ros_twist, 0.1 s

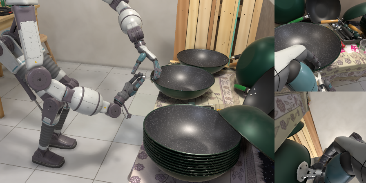R 607 36 633, 68 12 72, -23 97 6, 17, tips 21 36 153, 30 76 154, 6 71 154. L 620 40 658, -12 -58 -80, -98 -4 17, 108, tips 21 8 153, 29 -118 155, 6 -124 155. Base. Camera 923 -1478 1347, -20 87 -46, 97 23 2

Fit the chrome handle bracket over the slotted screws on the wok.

right_twist: {linear: {x: 0.004, y: 0.002, z: -0.003}, angular: {x: 0.00, y: 0.00, z: 0.00}}
right_gripper: {position: 0.003}
right_thumb: {thumb_x: 0.000, thumb_y: 0.000, thumb_z: 0.000}
right_index: {index_x: 0.000, index_y: 0.000, index_z: 0.000}
right_middle: {middle_x: 0.000, middle_y: 0.000, middle_z: 0.000}
left_twist: {linear: {x: 0.000, y: 0.000, z: 0.000}, angular: {x: 0.00, y: 0.00, z: 0.00}}
left_gripper: {position: 0.108}
left_thumb: {thumb_x: 0.000, thumb_y: 0.000, thumb_z: 0.000}
left_index: {index_x: 0.007, index_y: -0.021, index_z: -0.017}
left_middle: {middle_x: 0.000, middle_y: 0.000, middle_z: 0.000}
cmd_vel: {linear: {x: 0.000, y: 0.000}, angular: {z: 0.00}}
